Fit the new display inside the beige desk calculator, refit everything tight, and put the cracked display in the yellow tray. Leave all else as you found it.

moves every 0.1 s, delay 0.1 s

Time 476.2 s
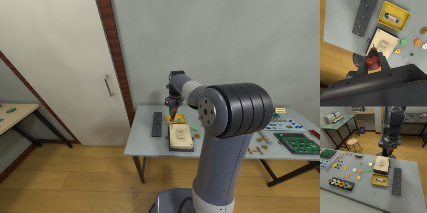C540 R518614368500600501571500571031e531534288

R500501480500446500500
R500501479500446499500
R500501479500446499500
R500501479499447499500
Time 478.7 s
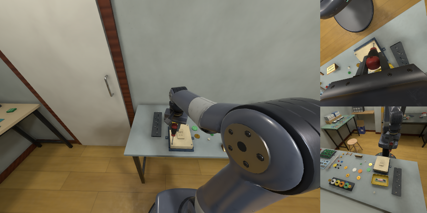C540 R517622344500600500408500538031e533529269

R500503500500558501500
R500503500500558501500
R500503501500558501500
R500503501500559500500
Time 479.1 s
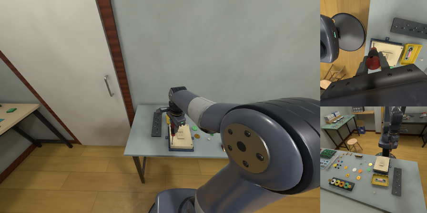C540 R516622345500600501469499595031e533529269

R500503501500558500500
R501503501500558501500
R501503501500558501500
R501503501500558501500
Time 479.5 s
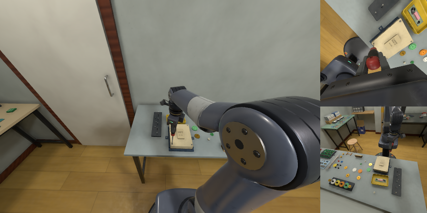C540 R517622345500600500553500585031e533530270

R501503500500558500500
R501503500500559501500
R502503500500558501500
R502503500500558501500
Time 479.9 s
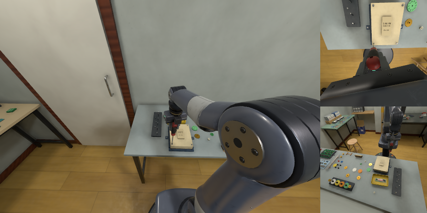C540 R517622346500600500599500512031e533530270

R502503500500558501500
R502503499500559500500
R501503499500558500500
R501503498500558500500
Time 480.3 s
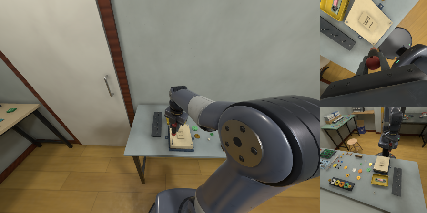C540 R517622346500600500573500432031e533530270

R501503498501558501500
R501503498501558501500
R501503499500558501500
R501503499500558501500
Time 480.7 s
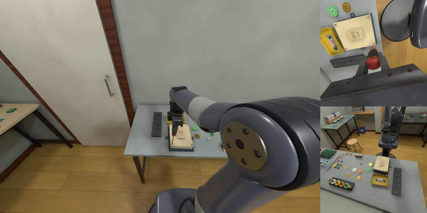C540 R518622345500600500495500400031e533530270

R500503499500558500500
R500503499500559500500
R500503499500554500500
R500503499501534500500
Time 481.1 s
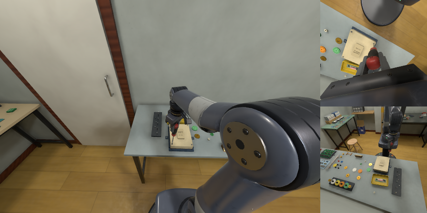C540 R518622345500600500420500440031e533530269

R500503499500512500500
hold
hold
R501498500500495500500
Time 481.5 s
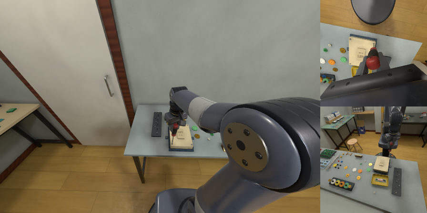C540 R517622345500600500410500457031e533529269

R501494500500489500500
R501493500500482500500
R501496499500473500500
R501499500500460500500
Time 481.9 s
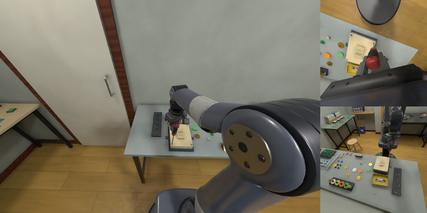C540 R518620345500600500421500439031e533529268

R501500501500449500500
R500499501500445500500
R500499501500444500500
R500500500500443499500
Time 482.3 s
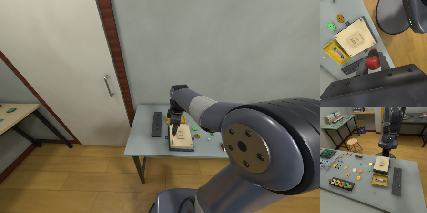C540 R518620345499600500486500401031e533529268

R500500500500443499500
R500499501500443500500
R500499501500443500500
R500500500500442500500
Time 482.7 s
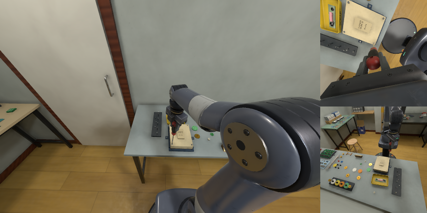C540 R517620345500600500566500425031e533529269

R500500500500442499500
R500499500500443499500
R499499499499443500500
R499499499499443500500
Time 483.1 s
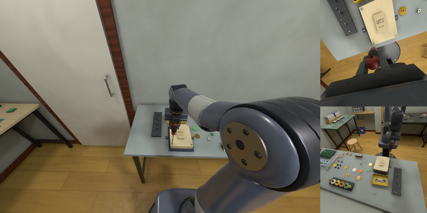C540 R517620345500600500600500503031e533530269

R500499499500443500500
R500499499500443499500
R500500499500442499500
R500500499500443500500
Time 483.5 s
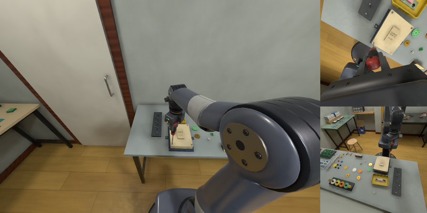C540 R516620345501600500562500578031e533530269

R501499498500442500500
R501499498500443500500
R501500499500446500500
R501502499500459500500
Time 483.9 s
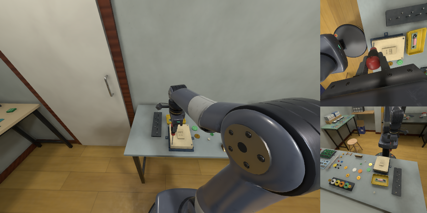C540 R516620345500600500481500598031e533529268

R501503499500474500500
R501506499
R501508499500505500500
R500505500500527500500
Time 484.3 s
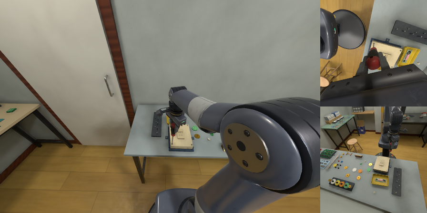C540 R517622345500600500452500587031e533529269

R500504501500547500500
R500504501500555500500
R501504501500557500500
R501504501500558501500
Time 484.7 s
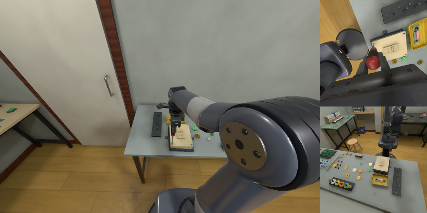C540 R516622345500600500517500599031e533530270

R501504501500559501500
R501504500500558500500
R501504500500558500500
R502504500500558501500
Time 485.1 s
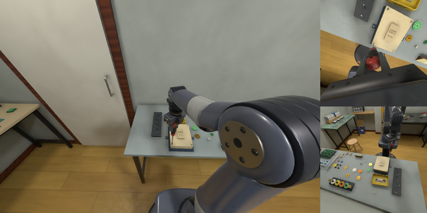C540 R516622345501600500586500550031e533530270

R502504500500558501500
R502504500500558500500
R502504499500558500500
R502504499500558501500
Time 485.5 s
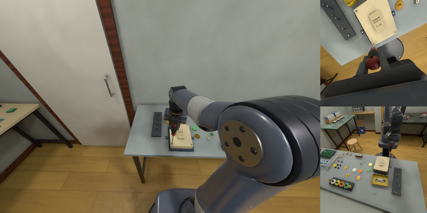C540 R517622346500600500594500466031e533530270

R502504499500557501500
R501504499500557500500
R501504498500558500500
R501504498500558500500
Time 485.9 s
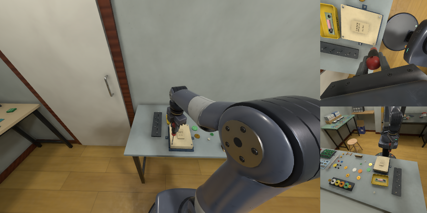C540 R517622345500600500536500407031e533530270

R501504498500558501500
R500504498500558501500
R500504498500558500500
R499504499500558500500
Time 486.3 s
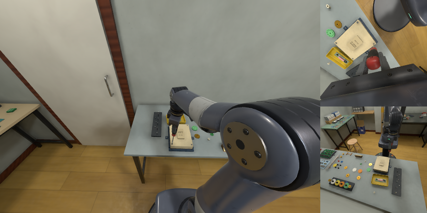C540 R518622345500600500452500412031e533530269

R500504499500555501500
R500504499500535501500
hold
R500504500
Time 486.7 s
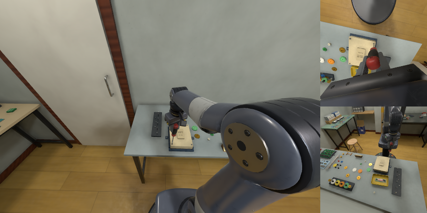C540 R517622344499600500410500456031e533529269

R500504500500501500500
hold
hold
R501499500500495500500
R501494500500489500500
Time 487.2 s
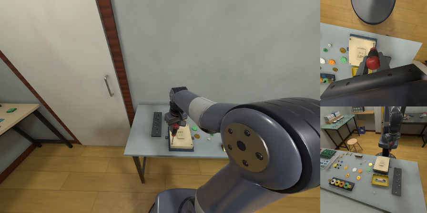C540 R517622345500600500410500456031e533529269

R501493500500482500500
R501496500500474500500
R501498501500461500500
R501499501500449500500
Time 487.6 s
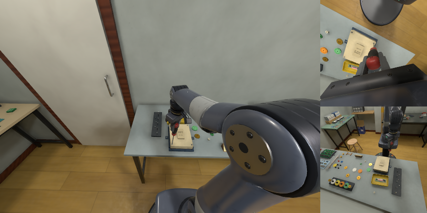C540 R518620345500600500430500428031e533529268

R500500500500444499500
R500500500500443499500
R500500501499442500500
R500499501499443500500
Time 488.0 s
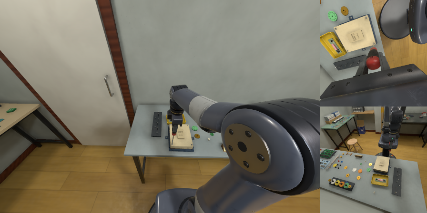C540 R518620345500600500508500400031e533529268

R500499501500444500500
R500499500500443500500
R500500500500442500500
R499500500500443500500
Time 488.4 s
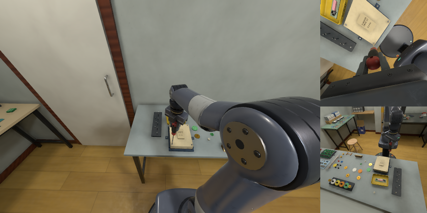C540 R517620345500600499581500442031e533530269

R499499500500443499500
R499499500500443499500
R500499499500443500500
R500500499500443500500
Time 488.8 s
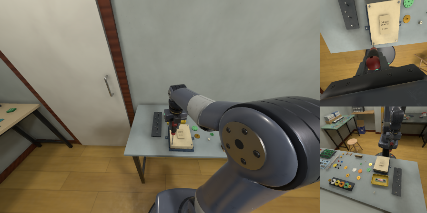C540 R517620345501600500597500524031e533530269

R500500499500442500500
R500499498500443500500
R501499498500443499500
R501500498500443499500
